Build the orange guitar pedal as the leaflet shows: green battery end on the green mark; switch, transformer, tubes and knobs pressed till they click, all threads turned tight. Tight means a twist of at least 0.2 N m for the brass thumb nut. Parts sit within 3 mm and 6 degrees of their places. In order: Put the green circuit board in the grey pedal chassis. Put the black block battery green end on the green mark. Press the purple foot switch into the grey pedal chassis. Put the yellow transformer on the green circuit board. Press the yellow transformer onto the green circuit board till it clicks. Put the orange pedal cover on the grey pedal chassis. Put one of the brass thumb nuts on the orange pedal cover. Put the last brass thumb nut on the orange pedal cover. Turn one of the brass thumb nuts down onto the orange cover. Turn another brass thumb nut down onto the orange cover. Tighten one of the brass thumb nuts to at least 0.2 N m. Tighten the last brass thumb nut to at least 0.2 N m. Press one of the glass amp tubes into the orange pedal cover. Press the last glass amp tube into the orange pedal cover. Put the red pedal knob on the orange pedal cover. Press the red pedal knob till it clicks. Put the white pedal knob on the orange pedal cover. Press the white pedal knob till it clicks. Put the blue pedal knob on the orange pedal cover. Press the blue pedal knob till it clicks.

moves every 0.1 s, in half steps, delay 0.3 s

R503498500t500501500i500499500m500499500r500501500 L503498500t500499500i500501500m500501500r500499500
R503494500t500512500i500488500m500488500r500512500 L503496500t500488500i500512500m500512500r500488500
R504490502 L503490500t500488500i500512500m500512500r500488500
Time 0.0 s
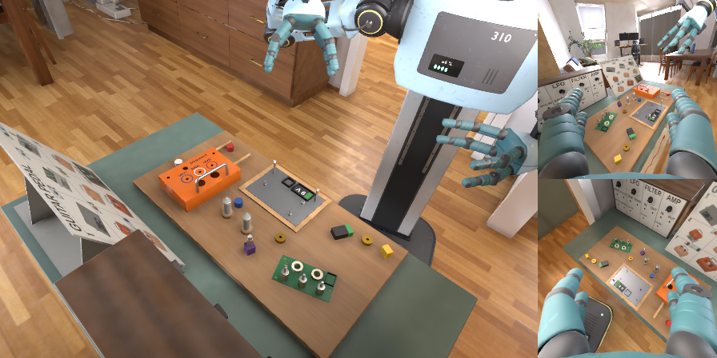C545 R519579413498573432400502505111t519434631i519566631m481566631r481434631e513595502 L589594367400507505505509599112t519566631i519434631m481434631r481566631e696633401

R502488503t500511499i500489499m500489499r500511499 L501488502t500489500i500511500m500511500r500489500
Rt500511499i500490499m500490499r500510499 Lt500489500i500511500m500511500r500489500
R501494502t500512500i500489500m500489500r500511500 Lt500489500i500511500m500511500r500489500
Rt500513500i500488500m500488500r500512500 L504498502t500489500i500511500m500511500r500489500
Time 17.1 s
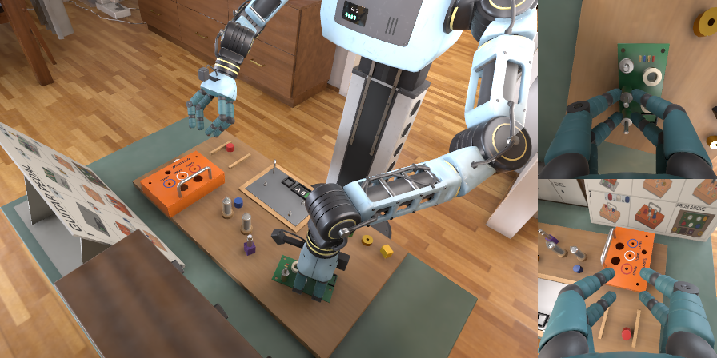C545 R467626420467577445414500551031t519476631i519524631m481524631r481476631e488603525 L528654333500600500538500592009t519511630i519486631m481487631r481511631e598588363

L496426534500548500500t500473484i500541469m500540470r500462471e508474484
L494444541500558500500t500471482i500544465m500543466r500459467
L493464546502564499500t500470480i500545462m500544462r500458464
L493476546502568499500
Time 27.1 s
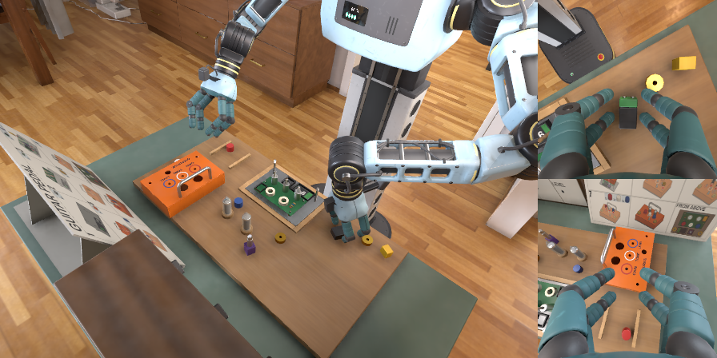C545 R467626420467576445414500551031t519476631i519524631m481524631r481476631e488603525 L552654369523597507530500405033t519524631i519475631m481475631r481525631e614582358

Li500502500m500501500r500499500
Lt500494498i500508497m500508497r500492498
Lt499500500i500501500m500503500r500497500
Lt500501500r500496500
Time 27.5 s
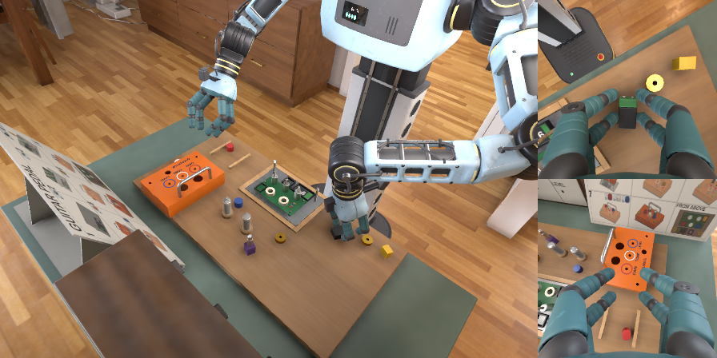C545 R467626420467576445414500551031t519476631i519524631m481524631r481476631e488603525 L552654369523597507530500405022t519518631i519481631m481480631r481521631e614582358

hold
Lm500503500r500496500
Lm500504499r500495499
hold
L501496502m500505499r500494499
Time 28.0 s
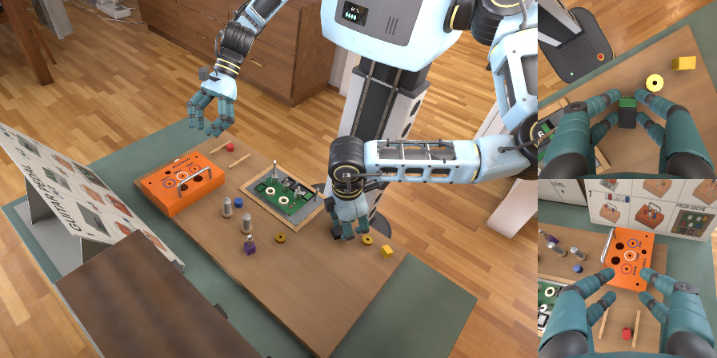C545 R467626420467576445414500551031t519476631i519524631m481524631r481476631e488603525 L552654369523597507530500405018t519517631i519483631m481481632r481520632e614582358

L501478502
L500452503m500505498
L496420508500506500500m500506498r500494498e496470485
L491400517500516500500r500493498
L480404533500534500500m500507498
L470422549500548500500
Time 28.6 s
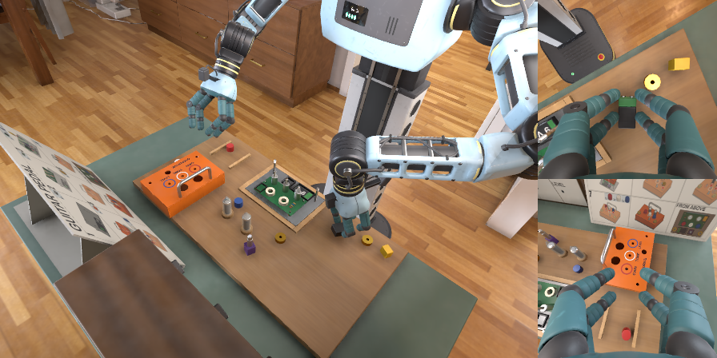C545 R467626420467577445414500551031t519476631i519524631m481524631r481476631e488603525 L552649369522597507530500405018t519517631i519483631m481481632r481519632e614581358

L462448558500558497500r500493497
L458470563500562497500m500508497r500492497
L458486563500564500500
L457494565501564502500e429490510
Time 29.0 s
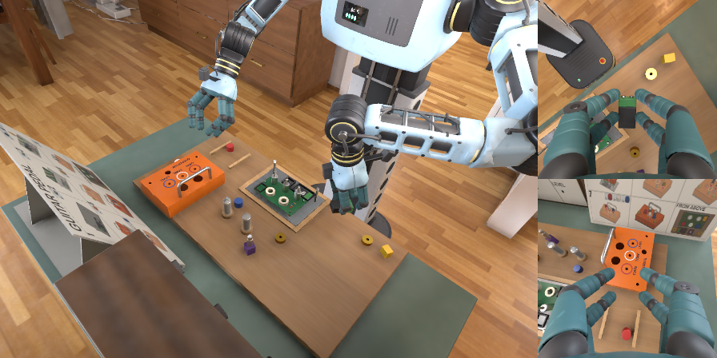C545 R467626420467576445414500551031t519476631i519524631m481524631r481476631e488603525 L548635375523597503512500401018t519517631i519483631m481481632r481519632e611577356

L457500565501566502500m500509497r500492497e425480511
L455504563500564500500r500491497
L455516563500564500500
L457532562501560502500m500510497
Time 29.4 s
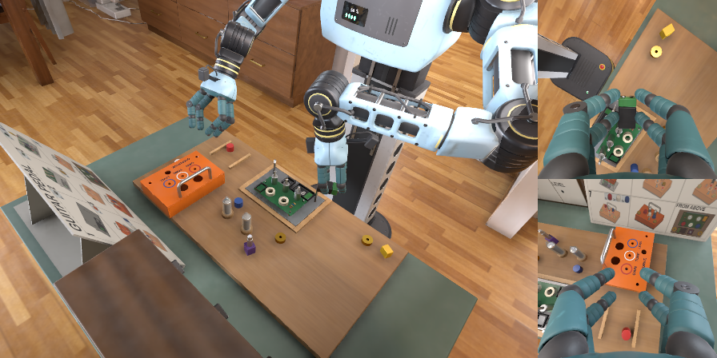C545 R467626420467577445414500551031t519476631i519524631m481524631r481476631e488603525 L541633384523597495477500403018t519517631i519483631m481481631r481519632e600577357

L465554550501550502500
L476572537501536502500r500490497
L486572521501522502500m500511497
L496562511
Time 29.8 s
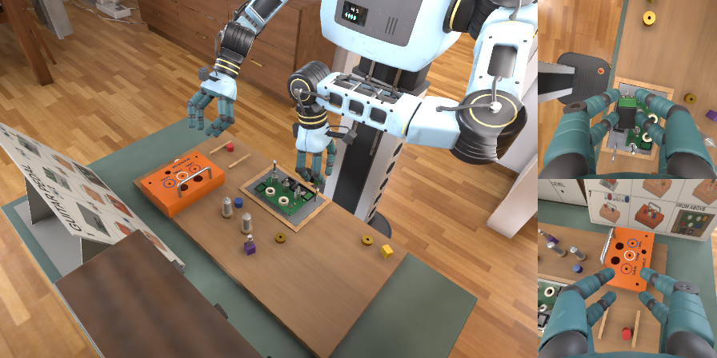C545 R466627421467577445414500551031t519476631i519524631m481524631r481476631e488603525 L534636394520597487445500417018t519517631i519483631m481481631r481519631e588575360

L501540504
Lr500489496
Lm500512496
hold
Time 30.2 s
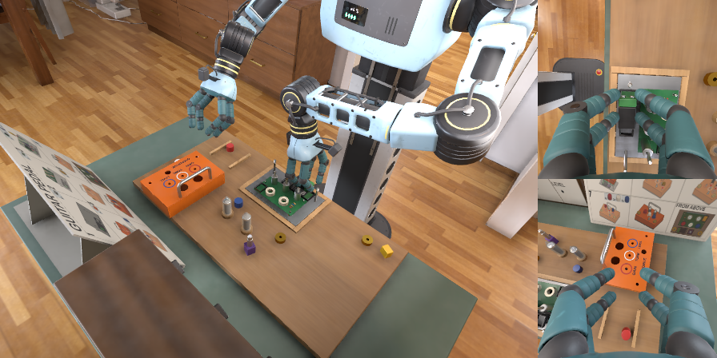C545 R466626421467577445414500551031t519476631i519524631m481524631r481476631e488603525 L531647397519597485435501424018t519517631i519483631m481481631r481519631e584580364

hold
Lr500488496
L502500499498500501500m500513496
L502502499
L502506499498502501500
L502510499m500513495r500487496
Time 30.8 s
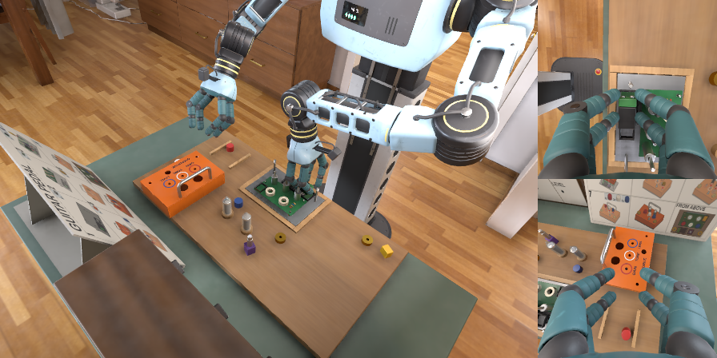C545 R466627421467576445414500551031t519476631i519524631m481524631r481476631e488603525 L531649397518597485435500424018t519517631i519483631m481481631r481519631e584581364

L503512500m500514495
L503512500
hold
Lr500486495
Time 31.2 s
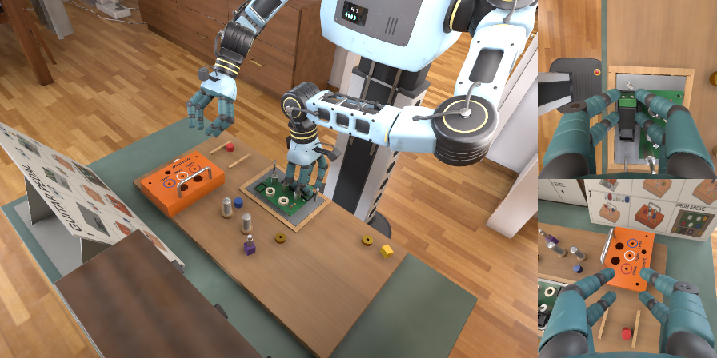C545 R466626421467576445414500551031t519476631i519524631m481524631r481476631e488603525 L531650397517597484434500425018t519517631i519483631m481481631r481519631e584581365

L501502502m500514495
hold
Lr500485495
Lm500515495
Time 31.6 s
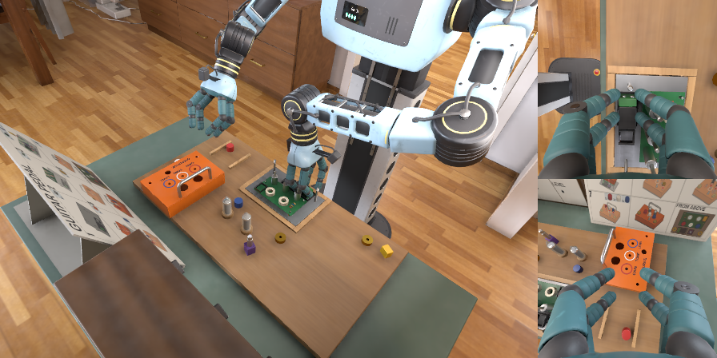C545 R467626420467576445414500551031t519476631i519524631m481524631r481476631e488603525 L531651397517597484434499425018t519517631i519483631m481482631r481519631e584581365

Lt500506500i500493500m500509496r500491496
Lt500508500i500492500m500506496r500494496
Lm500505496r500495496
Lm500504497r500495497
Lm500503498r500496498
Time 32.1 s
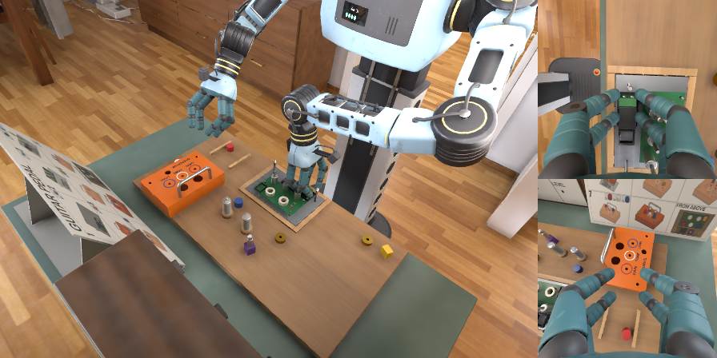C545 R467626420467576445414500551031t519476631i519524631m481524631r481476631e488603525 L531651397517597484434500425021t519519631i519482631m481482631r481519631e584581365

Lm500502499r500497499
Lm500501499r500498499
Lm500501500r500499500
Lm500499500r500501500
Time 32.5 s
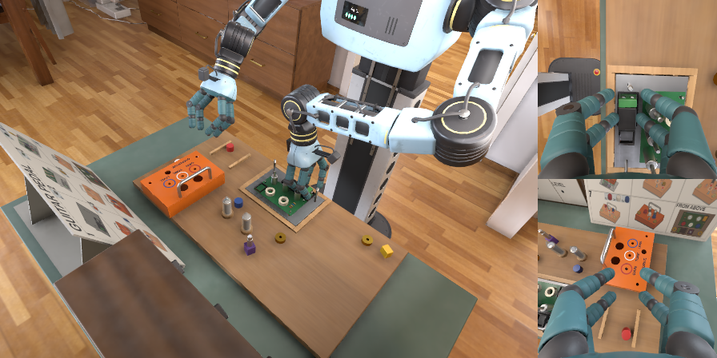C545 R466626421467576445414500551031t519476631i519524631m481524631r481476631e488603525 L531651397517597484434500425034t519525631i519475631m481481629r481519629e584582365

Lm500499501
Lm500498501r500502501
Lm500497501r500503501
Lm500497501r500503501
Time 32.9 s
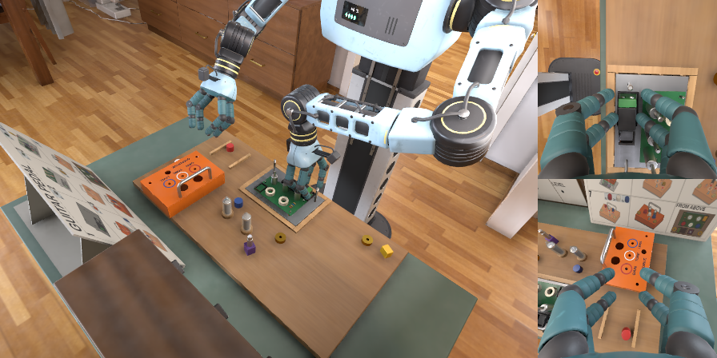C545 R466626421467576445414500551031t519476631i519524631m481524631r481476631e488603525 L531651397517597484434500425034t519525631i519475631m481480629r481520630e584582365

L502496499r500503501
L502476499500498500500r500503501
L500450497500494500500t500495500i500505500m500504500r500497500
L497430492498472497500m500504500r500496500
L489424486495446494500t500497499i500505499m500505499r500494499
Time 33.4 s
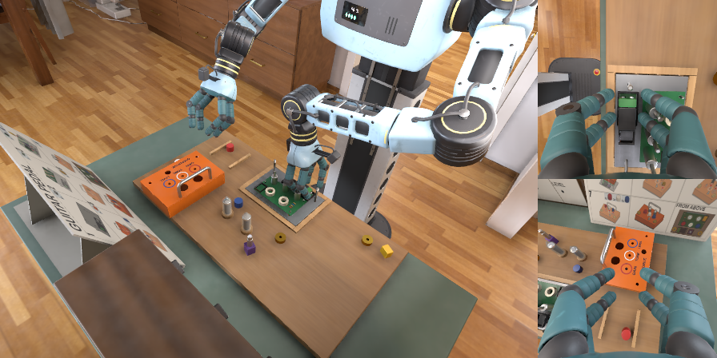C545 R466626421467576445414500551031t519476631i519524631m481524631r481476631e488603525 L531651397517597484434500425034t519525631i519475631m481476631r481524631e584582365

L483438478495424491500t500487495i500521492m500521492r500479492e480482503
L477456474496412488500t500495499i500508498m500508498r500492498e474474503
L476474473497406487500t500489497i500517494m500516494r500484494e474478505
L475486471497404487500t500507503i500489504m500489504r500511504e476488509
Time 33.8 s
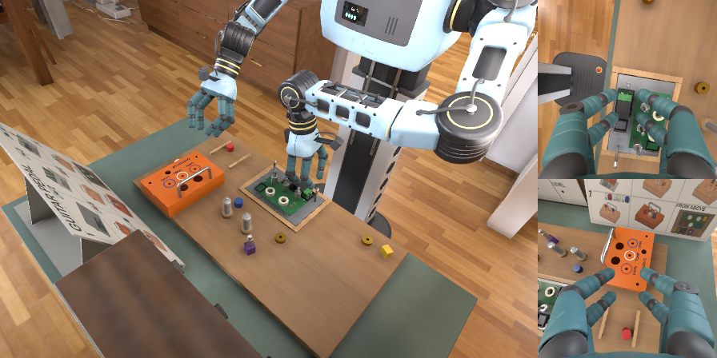C545 R467626421467576445414500551031t519476631i519524631m481524631r481476631e488603525 L530641396521597486448499414023t519520630i519481630m481481630r481519630e583579364

L472492471499402486500i500488504
L472496471500402487500
L469498471503402488500
L468498469504404489500
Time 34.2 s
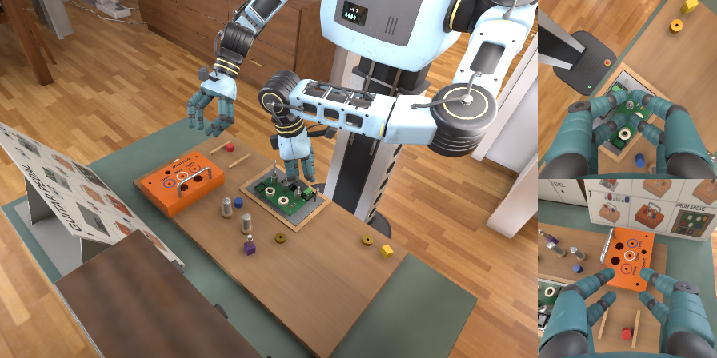C545 R466626421467576445414500551031t519476631i519524631m481524631r481476631e488603525 L526636392532595499497500400010t519515630i519489629m481489628r481511629e579576364

L468498466507404489500
L468498466507404489500
L467498465508404491500
L467498465509402493500e511504494
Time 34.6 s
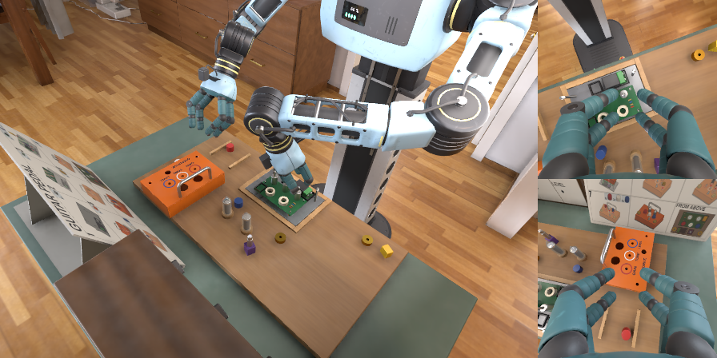C545 R466626421467576445414500551031t519476631i519524631m481524631r481476631e488603525 L520636387534592520550500413024t519520631i519480631m481480631r481520631e577577366

L468498462512402496500
L466498460513402497500
L468498459513404497500
L468498459513404500500
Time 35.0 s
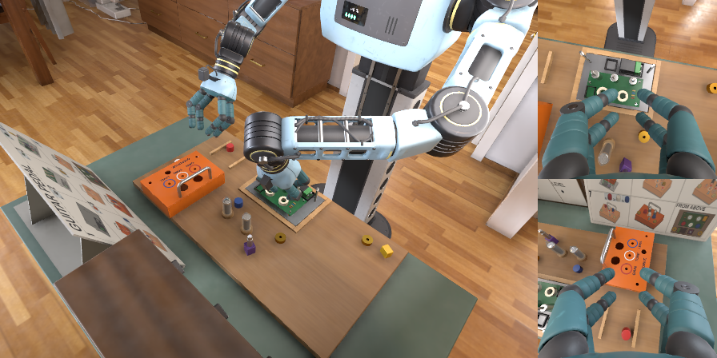C545 R466627421467576445414500551031t519476631i519524631m481524631r481476631e488603525 L515636382523589540587500451024t519520631i519480631m481480631r481520631e578578367

L470498458514402502500
L470498455512402503500
L471498454512402506500
L471498454512402509500
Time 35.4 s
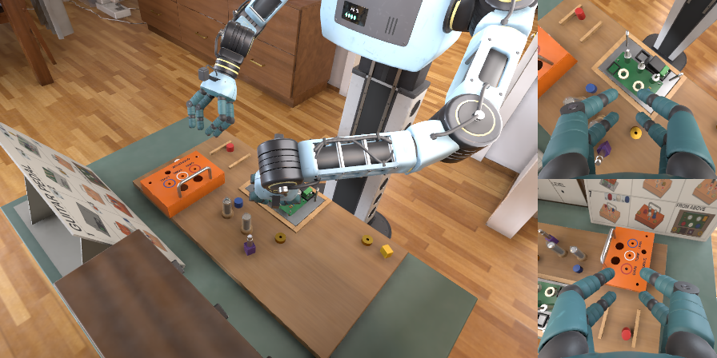C545 R466626421467576445414500551031t519476631i519524631m481524631r481476631e488603525 L508636376499585553600500503024t519520631i519480631m481480631r481520631e583580365

L473496455510402510500
L473496455511402511500
L474496457510404513500
L474498457507404515500
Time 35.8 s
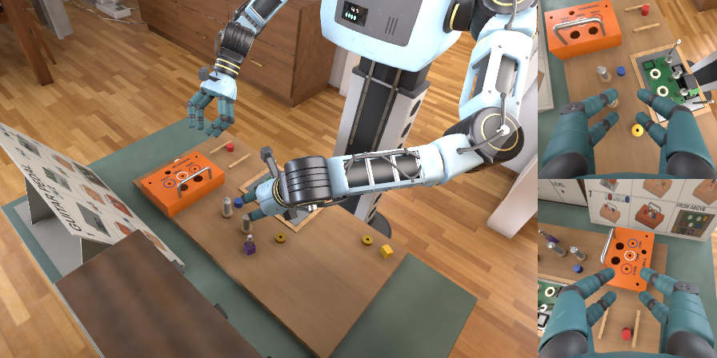C545 R467626420467576445414500551031t519476631i519524631m481524631r481476631e488603525 L503635368468581549584500555024t519520631i519480631m481480631r481520631e592584363

L476496460504410515500
L480496468503418513500
L484496477501436512500
L489496483500452510500
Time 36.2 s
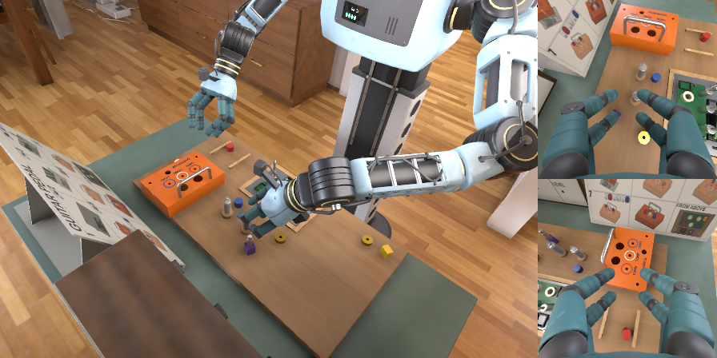C545 R467626420467576445414500551031t519476631i519524631m481524631r481476631e488603525 L498635361445577532550499587024t519520631i519480631m481480631r481520631e603588362

L493496491
L498496497499486506500
hold
L501498502
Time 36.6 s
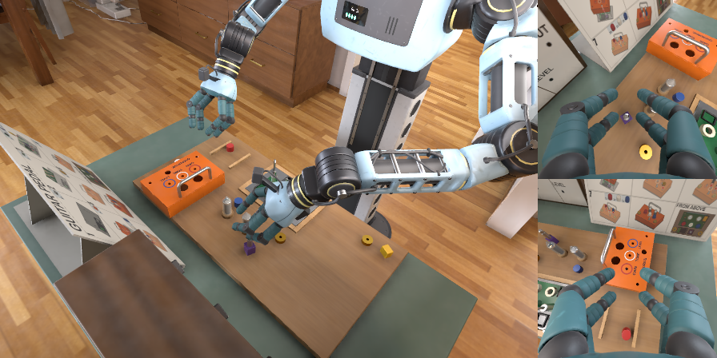C545 R467626420467576445414500551031t519476631i519524631m481524631r481476631e488603525 L495635355433574509512500599024t519520631i519480631m481480631r481520631e608590363

hold
hold
R522502493498492501500t500505500i500496501m500496501r500504501 L502526503
R549504485498484501500 L504552505500498500500e493512508
R585510472496470501500t500505500i500496500m500495500r500504500 L504566505
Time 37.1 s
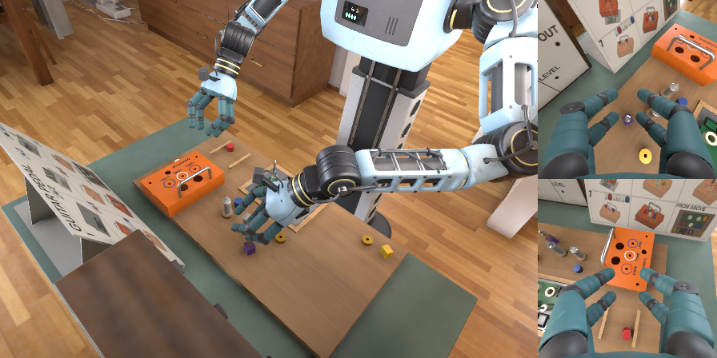C545 R467626420467576445414500551031t519476631i519524631m481524631r481476631e488603525 L494635355431572504506500600024t519520631i519480631m481480631r481520631e608590363

R614512461494460502500t500505500i500494500m500494500r500506500 L502562503t500495500i500505500m500505500r500495500
R635514455491452502500t500505500i500494500m500494500r500506500 L504544502
R644516451490448503500t500505500i500495500m500495500r500505500e518520478 Lt500495500i500505500r500495500
R650516451488446501500t500505500i500494500m500494500r500506500e517520474 Li500502500
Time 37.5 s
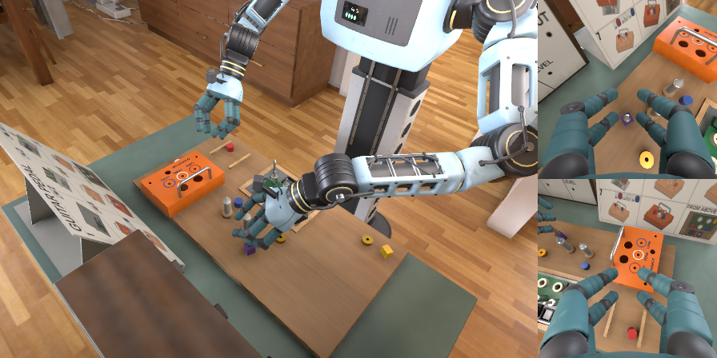C545 R471627419469576443412500547024t519481631i519521631m481521631r481479631e489604525 L494640355431572504506500600024t519520631i519480631m481480631r481520631e608592364

R651516450488446501500t500505500i500494500m500494500r500506500e517522466 Lt500491497i500513495m500513495r500487495
R651518450489444499500t500505500i500494500m500494500r500506500e516522459 Lt500498500i500502500m500503500r500497500
R647524451489446499500t500505500i500494500m500494500r500506500e518522455 Lt500490496i500515494m500515494r500485494
R631538456490452497500t500505500i500494500m500494500r500506500 Lt500484491i500524486m500527485r500473484
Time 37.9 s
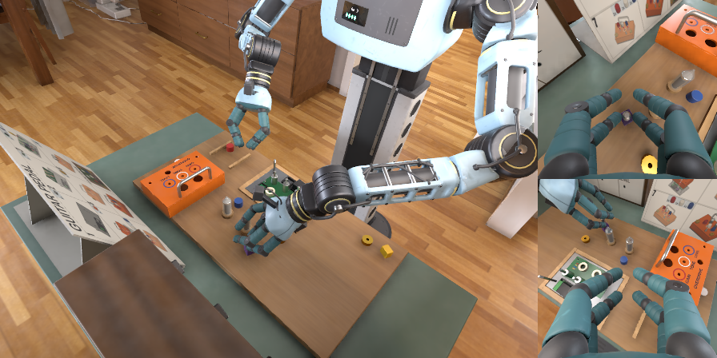C545 R495630411486573433402499519010t519487631i519514631m481514631r481486631e492608521 L495646355431572504506500600014t519515631i519485631m481485631r481515631e607594366

R607550465493460498500t500504499i500495498m500495498r500505498 Lt500503501i500495502m500499501r500501501
R570556479493474498500t500514492i500479488m500479488r500521488 Lt500506503
R538552490t500519489i500473483m500473483r500527483 Lr500503501
R516536498499494498500t500512494i500482491m500483491r500517491 Lt500503501m500499501r500501501
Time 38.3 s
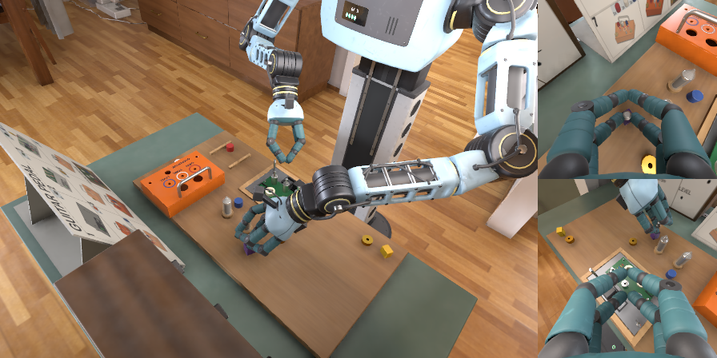C545 R518634403506569428400500491000t519493631i519508632m481507632r481493632e496612515 L495647355431572504505500600000t519506628i519496628m481489630r481510630e607594366

R504520502t500503499i500493497m500494497r500506497
R501508502500498500500t500501499i500496498m500497498r500503498 Lm500501500r500499500
Rt500501499i500496498
Ri500496498
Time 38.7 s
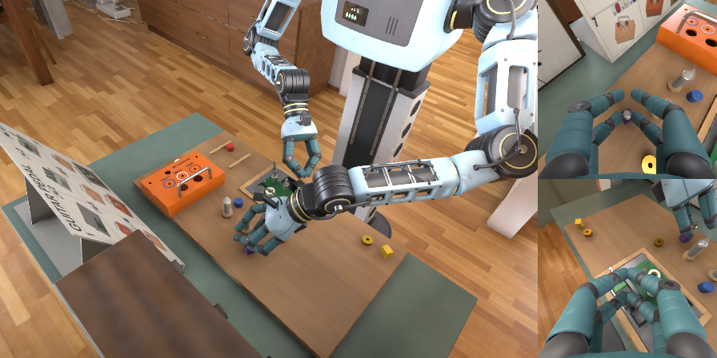C545 R527642400515567427402500480000t519496630i519506631m481505630r481495630e498613513 L495647355431572504505500600008t519512631i519488631m481487631r481513631e607594366

Rm500496498
Ri500497498
hold
R500498503t500502499r500503498
Rm500497498
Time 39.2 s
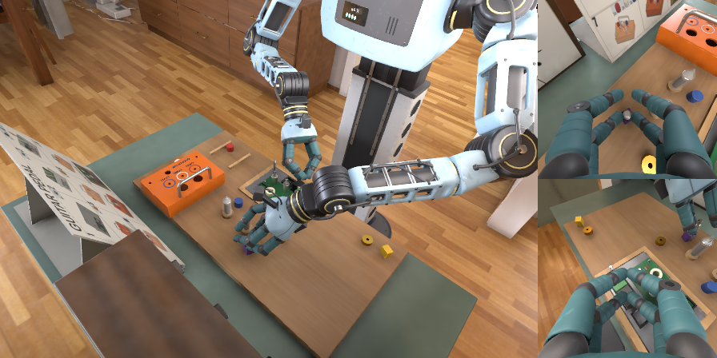C545 R527643400516567427402500479000t519494630i519507631m481506630r481494630e498613513 L495647355431572504505500600009t519513631i519487631m481487632r481513632e607594366

hold
R500500503m500497499r500504499
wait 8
Lt500508500i500491500m500492499r500508499
hold
Li500493500
Lm500497500r500503500
hold
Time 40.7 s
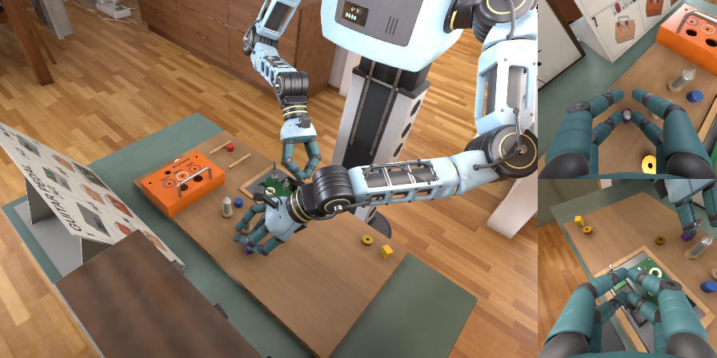C545 R527643400516567427402500479000t519494630i519507630m481507630r481494630e498613513 L495647355431572504505500600013t519515631i519486631m481486631r481514631e607594366

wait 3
R494476502503494500500 L501472502t500498499i500504499m500504499r500496499
R487454505507484502500t500501499 L501446502t500493498i500511497m500510497r500490497
R469448512515460506500t500497500i500502499m500501499r500498499 L501432502t500497500i500505499m500505499r500496499
R451456518523436510500t500489501i500510501m500510501r500490501 L501434502t500502501i500497501m500497501r500503501
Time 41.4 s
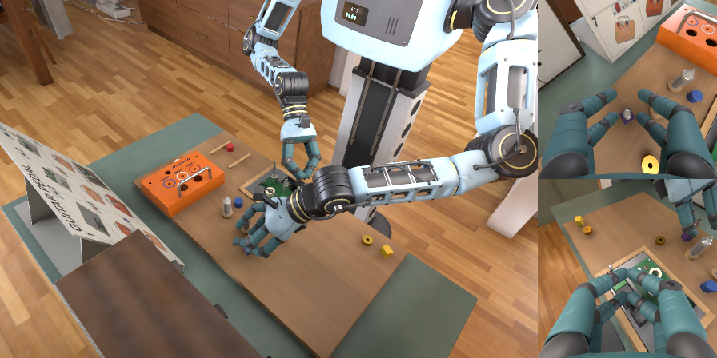C545 R527643400516567427402500479000t519494630i519507630m481507630r481494630e498613513 L495647355431572504505500600026t519521631i519479631m481479631r481521631e607594366

R436470525528420513500t500484501i500516501m500516501r500484501 L501454502
R428480528529410518500
R428486531528406519500i500508500m500508500r500492500
R427492534526404523500t500499500i500503500
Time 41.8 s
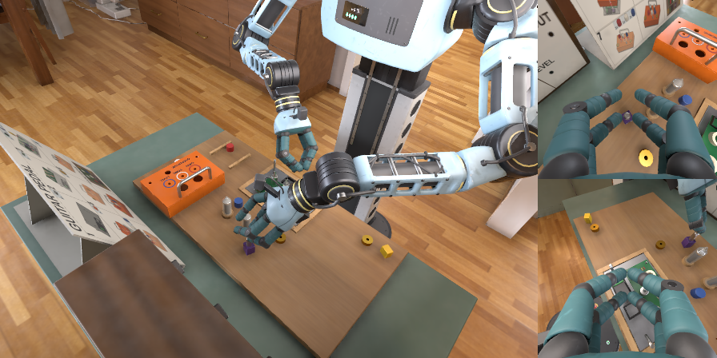C545 R524637401525572436407499463003t519490631i519510630m481509630r481491630e488608509 L495638355431572504505500600017t519518630i519484630m481484630r481516630e609591364

R430494537523404526500 L501498502
R430496540519404531500
R430498540516404533500i500499500m500499500r500501500
R428500541510404535500
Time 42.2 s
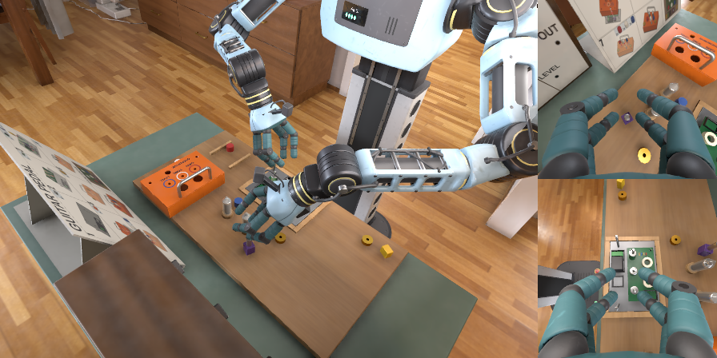C545 R512635406541584465436499423029t519477631i519522631m481522631r481478631e475598501 L495635355431572504505500600024t519520631i519480631m481480631r481520631e609590363

R425502544506406536500t500501500
R425504546501406537500i500499500
R423504548497406538500
R421504549493406536500
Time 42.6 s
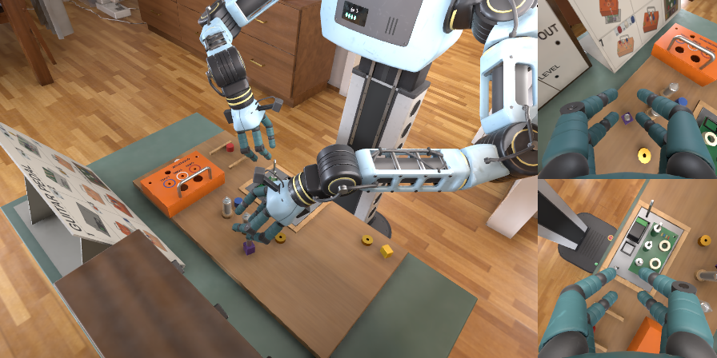C545 R501636413536593493483499401027t519478631i519522631m481522631r481478631e470591493 L495635355431572504505500600024t519520631i519480631m481480631r481520631e609590363

R425504546489412534500
R431504541487420528500
R446502535489436521500
R459500525490454516500
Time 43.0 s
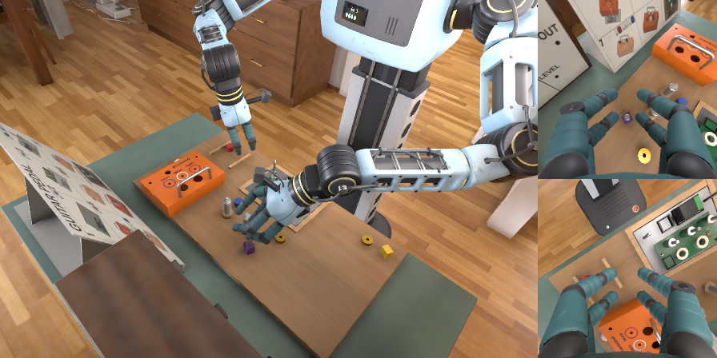C545 R488636420517598505535498406026t519479631i519521631m481521631r481479631e466585493 L495635355431572504505500600024t519520631i519480631m481480631r481520631e609590363

R475500517495472509500
hold
hold
hold
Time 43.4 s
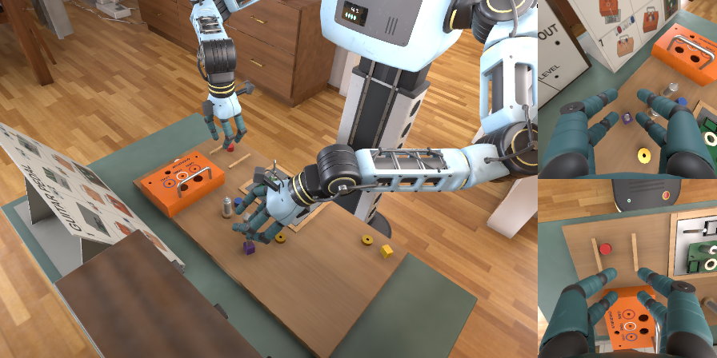C545 R478637426503600501568499426026t519479631i519521631m481521631r481479631e464581501 L495635355431572504505500600024t519520631i519480631m481480631r481520631e609590363

hold
hold
L498524501499502498500
L498550501
L498566501
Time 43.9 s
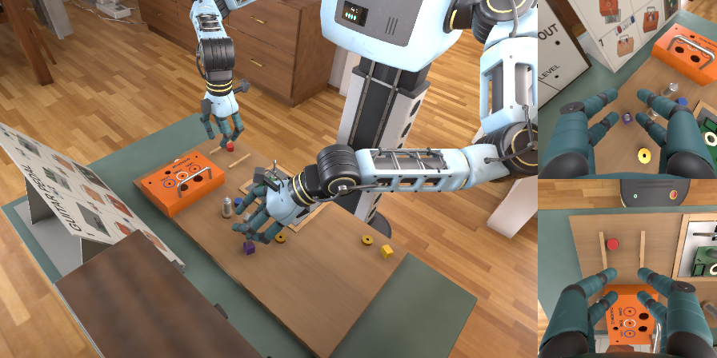C545 R476637427501600500572500431026t519479631i519521631m481521631r481479631e463580502 L495635355431572504505500600024t519520631i519480631m481480631r481520631e609590363

L500562500
L501544502500500500500
hold
hold
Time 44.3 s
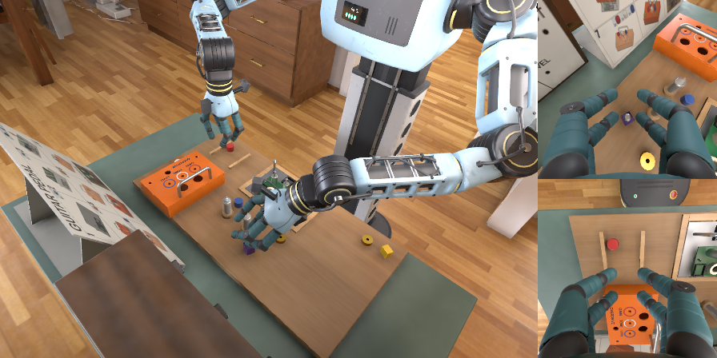C545 R476637427501600500572500431026t519479631i519521631m481521631r481479631e463581502 L494642355431573504506500600024t519520631i519480631m481480631r481520631e607592365

Lt500495500i500505500m500505500r500495500
hold
Lt500495500i500505500m500505500
Lt500498500m500502500
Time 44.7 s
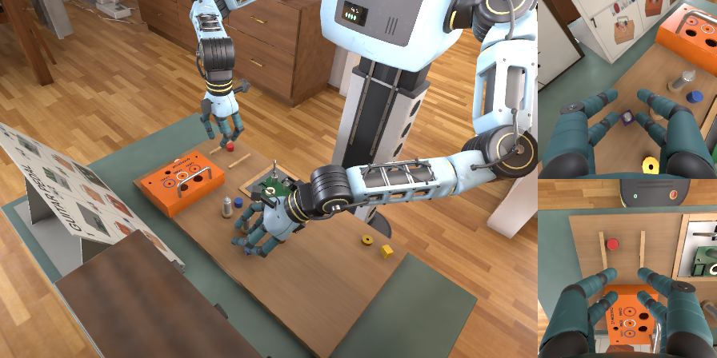C545 R476637427501600500572500431026t519479631i519521631m481521631r481479631e463581502 L494646355431573504506500600024t519520631i519480631m481480631r481520631e607594366

Lt500492497i500513495m500513495r500487495
Lt500498500i500502500m500502500r500497500
Lt500490496i500515493m500515493r500485493
Lt500483491i500525485m500529483r500471483
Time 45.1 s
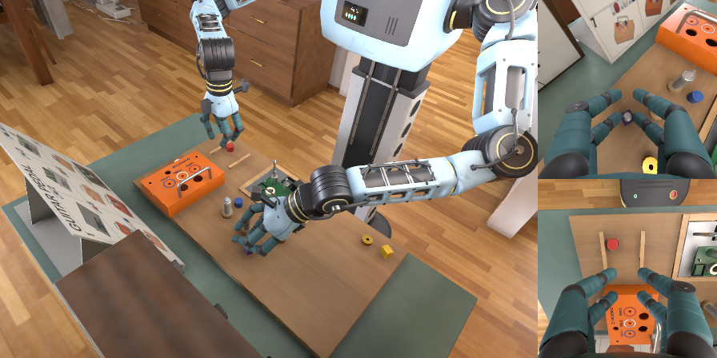C545 R476637427501600500572500431026t519479631i519521631m481521631r481479631e463581502 L494647355431573504506500600013t519514631i519486631m481486631r481515631e607594366

Lt500482489i500527482m500532480r500469480
Lt500506503i500492504m500498502r500502502
Lt500507503i500490504
Lt500507503m500498502
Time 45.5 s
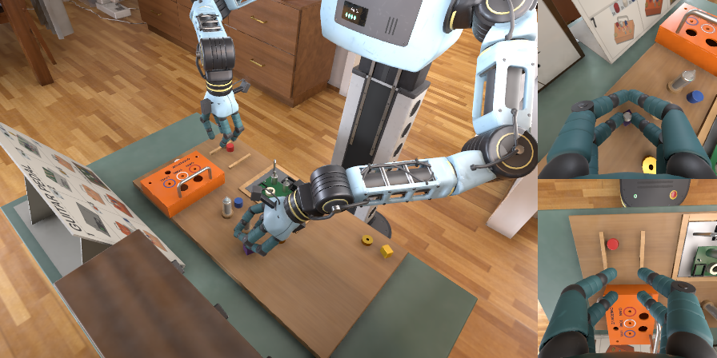C545 R476637427501600500572500431026t519479631i519521631m481521631r481479631e463581502 L494647355431573504506500600000t519507628i519496627m481489630r481511630e607594366

Lt500503501
Li500498501
Lm500501499
hold
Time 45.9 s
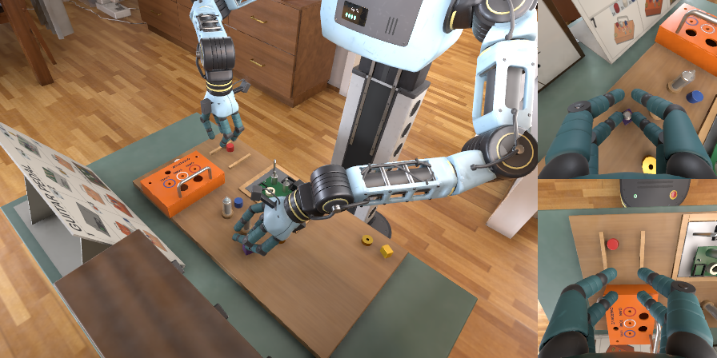C545 R476637427501600500572500431026t519479631i519521631m481521631r481479631e463581502 L494646355431573504506500600009t519513631i519488630m481487632r481513632e607594366

Lt500499500i500501500r500499499
hold
hold
hold
Lr500499500
